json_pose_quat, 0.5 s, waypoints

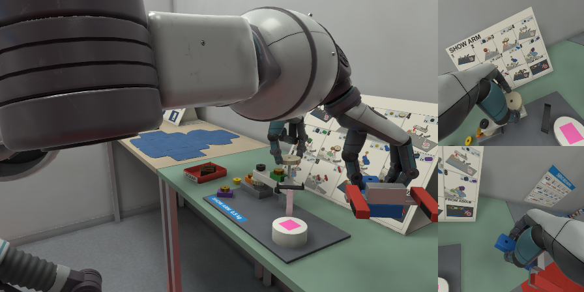R 774 -405 196, 0 0 -100, 91 -41 0, 29, tips 21 33 153, 29 83 154, 6 83 154. L 749 -105 168, 7 -17 -98, -96 -27 -2, 34, tips 22 -20 153, 22 -94 154, 9 -56 79. Base. Camera 332 -915 458, 25 93 -28, 96 -26 -2
{"right": {"position": [0.774, -0.405, 0.196], "rotation": [0.002, 0.840, 0.543, 0.001], "gripper": 0.029, "thumb": [0.021, 0.033, 0.153], "index": [0.029, 0.083, 0.154], "middle": [0.006, 0.083, 0.154]}, "left": {"position": [0.749, -0.105, 0.168], "rotation": [0.047, 0.792, -0.604, 0.079], "gripper": 0.034, "thumb": [0.022, -0.020, 0.153], "index": [0.022, -0.094, 0.154], "middle": [0.009, -0.056, 0.079]}, "base": [0.000, 0.000, 0.000]}

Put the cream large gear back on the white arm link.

{"right": {"position": [0.773, -0.405, 0.197], "rotation": [0.003, 0.840, 0.543, 0.000], "gripper": 0.015, "thumb": [0.025, 0.071, 0.139], "index": [0.029, 0.058, 0.145], "middle": [0.006, 0.068, 0.148]}, "left": {"position": [0.749, -0.106, 0.155], "gripper": 0.019, "thumb": [0.023, -0.036, 0.151], "index": [0.024, -0.080, 0.152]}}
